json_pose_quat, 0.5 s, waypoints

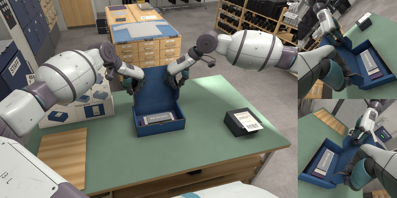R 785 -16 1010, 16 -3 -99, 19 98 0, 1, tips 20 43 152, 29 60 153, 6 69 152. L 788 187 1011, 16 3 -99, -15 99 1, 0, tips 21 -42 153, 30 -59 153, 6 -67 152. Base. Camera 89 253 1535, 76 -14 -64, -21 -98 -3
{"right": {"position": [0.785, -0.016, 1.010], "rotation": [0.083, 0.093, 0.992, -0.010], "gripper": 0.001, "thumb": [0.020, 0.043, 0.152], "index": [0.029, 0.060, 0.153], "middle": [0.006, 0.069, 0.152]}, "left": {"position": [0.788, 0.187, 1.011], "rotation": [0.081, -0.075, 0.994, 0.010], "gripper": 0.000, "thumb": [0.021, -0.042, 0.153], "index": [0.030, -0.059, 0.153], "middle": [0.006, -0.067, 0.152]}, "base": [0.000, 0.000, 0.000]}

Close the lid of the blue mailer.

{"right": {"position": [0.774, -0.012, 1.006], "rotation": [0.125, 0.080, 0.986, 0.072], "gripper": 0.000, "thumb": [0.023, 0.056, 0.149], "index": [0.029, 0.053, 0.150], "middle": [0.006, 0.070, 0.153]}, "left": {"position": [0.776, 0.185, 1.005], "rotation": [0.124, -0.063, 0.988, -0.070], "thumb": [0.022, -0.054, 0.150], "index": [0.029, -0.052, 0.150]}}
